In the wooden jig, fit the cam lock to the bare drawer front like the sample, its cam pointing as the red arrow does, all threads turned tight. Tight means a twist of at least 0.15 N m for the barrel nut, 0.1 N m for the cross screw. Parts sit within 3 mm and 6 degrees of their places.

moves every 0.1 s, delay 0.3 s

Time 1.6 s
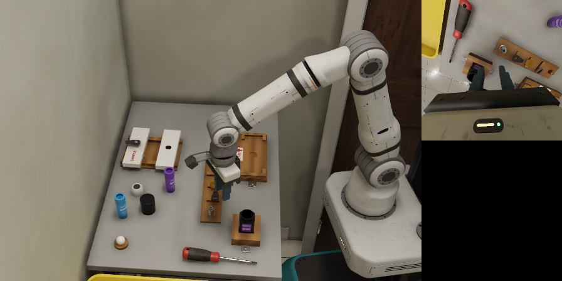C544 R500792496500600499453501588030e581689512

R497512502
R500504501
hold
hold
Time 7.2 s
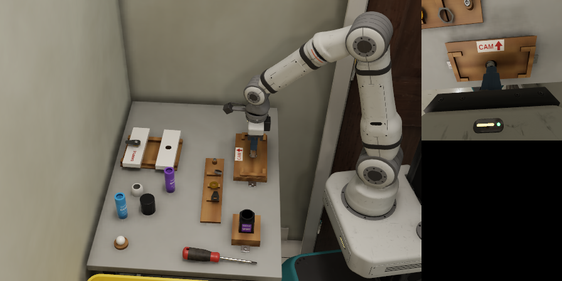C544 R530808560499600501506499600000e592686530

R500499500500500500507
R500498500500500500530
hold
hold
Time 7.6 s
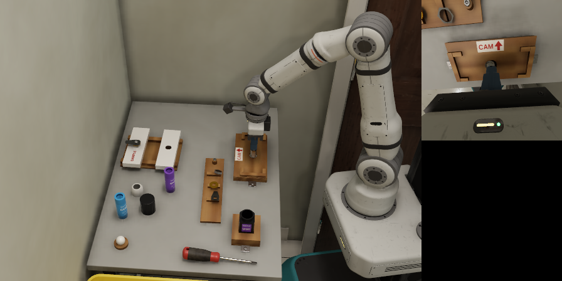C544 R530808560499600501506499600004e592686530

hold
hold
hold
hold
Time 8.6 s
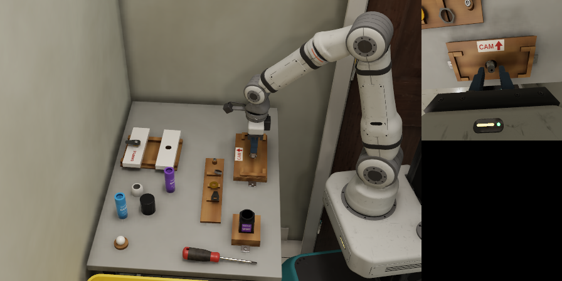C544 R530808560498600496506504600030e591686531

R500506499497500500500
R500504500
hold
hold
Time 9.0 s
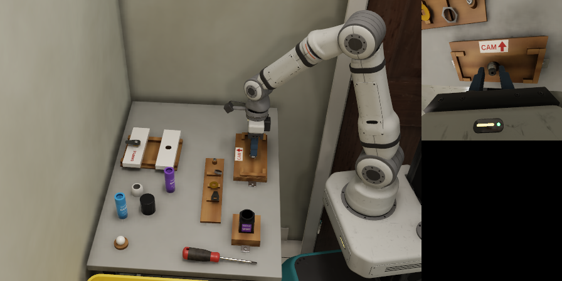C544 R530812559498599485506516599030e588688535

R500500500500500500470
hold
hold
hold
hold
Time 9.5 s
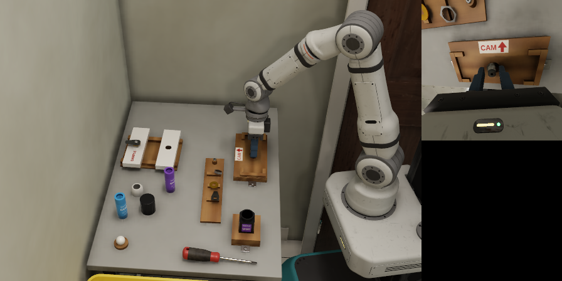C544 R530813559498599484506516598029e588688535

hold
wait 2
R500498500502500500500
R500496501505500500500
R500496501509500500500
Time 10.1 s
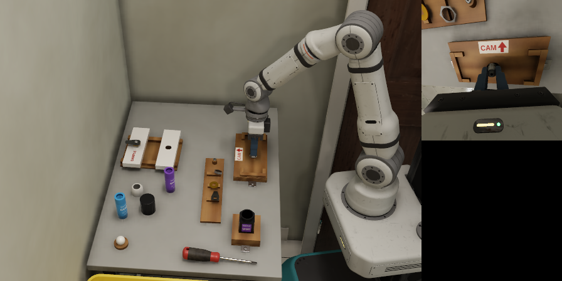C544 R530813559498599484506516598015e588688535

R501497502511500499500
R500498502510500500500
R499499502507500500500
hold
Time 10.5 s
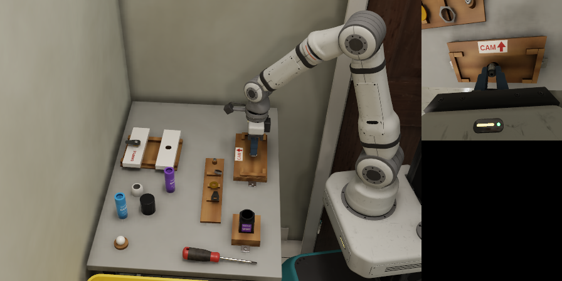C544 R530812560498600493506507600015e590687532

hold
hold
hold
R500501500
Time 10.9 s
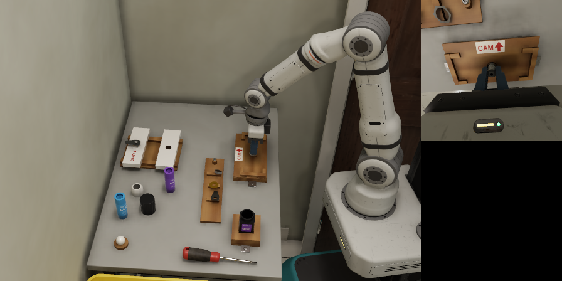C544 R530811560498600501506499600015e590686531

R501503500
R501504500
R500504500
R500504500
hold
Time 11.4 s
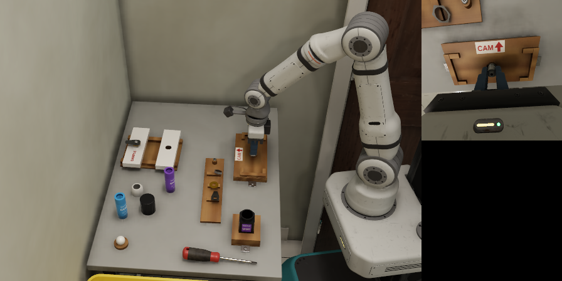C544 R530812560498600501506499600015e590687531

R500502500
hold
hold
R500502500500500500512
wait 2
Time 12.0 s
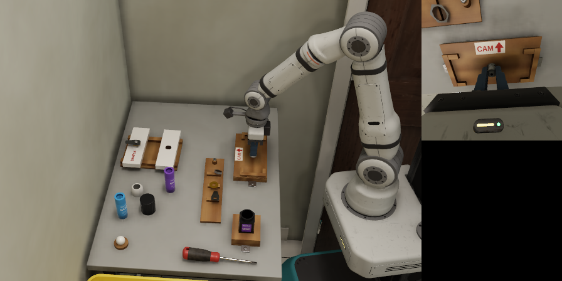C544 R530813560498600501506499600015e589687532

hold
hold
hold
R500491500
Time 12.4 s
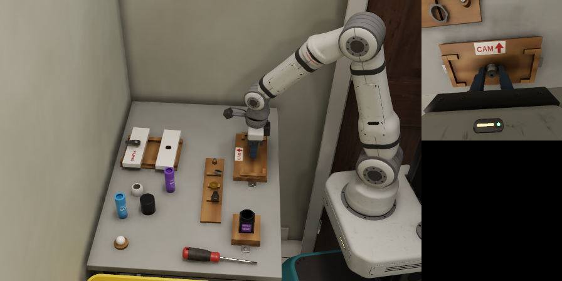C544 R530814560498600501506499600027e589687532

R499482500500498500500
R491476501500491500500
R480477501500483500500
R465482502501476499500
R455489503501471499540
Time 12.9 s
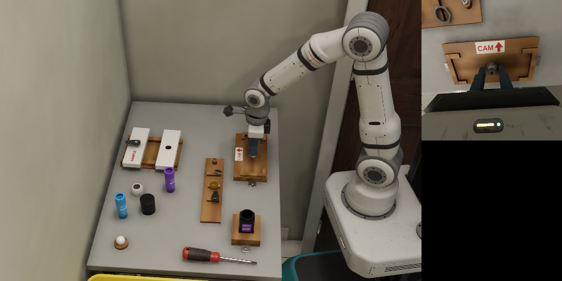C544 R529809560498600501504499600027e592686530

R449496504500469500500
R448499504500469500500
R449499503500470500500
R448500503500470500500
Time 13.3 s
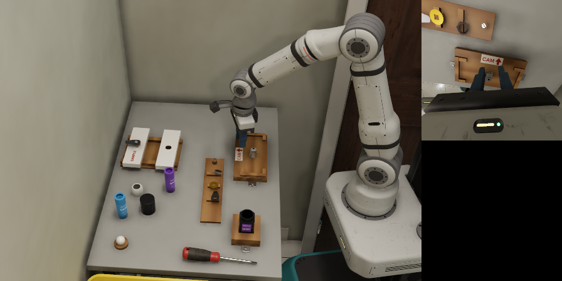C544 R514802562499600501468498595027e582689532

R448500503500469501500
R448500504500469501500
R449500503500469501500
R450502503501470500500
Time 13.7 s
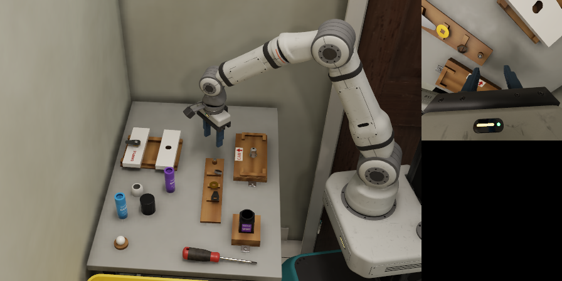C544 R492802563499600501430499571059e567697536

R454506503501472500500
R461510503500476501500
R474511502500483501500
R487510501500489501500
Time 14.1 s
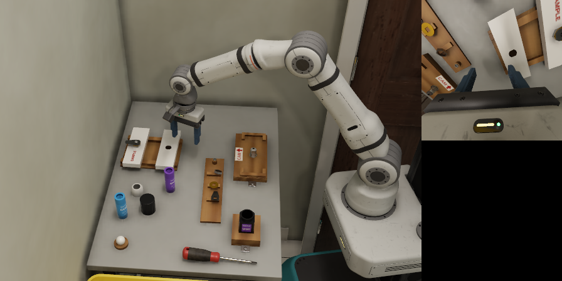C544 R471803565499600501406499534067e551709538

R496506500
hold
R501500500500500500500
hold
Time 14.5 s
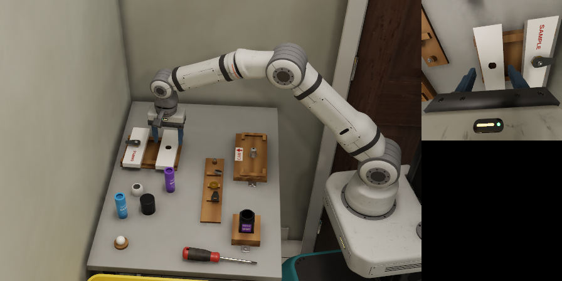C544 R461807565499600501401499512067e545715540

R500501500
R501505500
R501510501
R501514501
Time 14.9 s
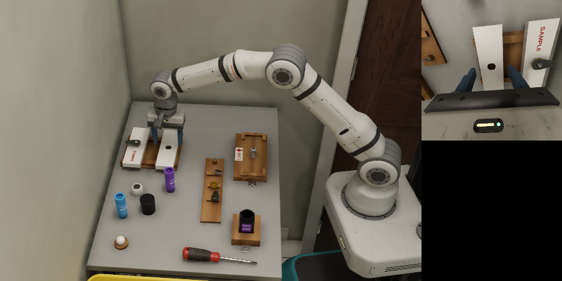C544 R461808566499600501401499511067e545715540

R501517500501500500500
R501514500
R500510500
R500505500
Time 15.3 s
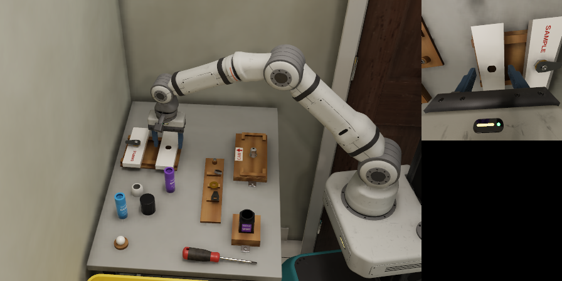C544 R462813566499600501401499512067e544716540

hold
R500500500
R500500501500500500460
R500500500500500500460
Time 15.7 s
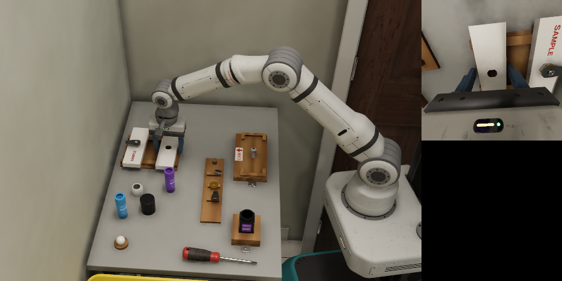C544 R462816566499600502401499511067e543717540

R500500500500500500460
R500500500500500500460
R500500500500500500490
R500500500500500500490
R501500500500500500490
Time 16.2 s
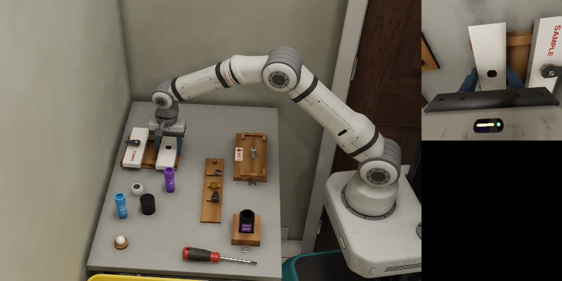C544 R461816566499600502401499511055e543717540

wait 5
R500496500
R501490500
R508480500
R519472499500499500500
R534471498
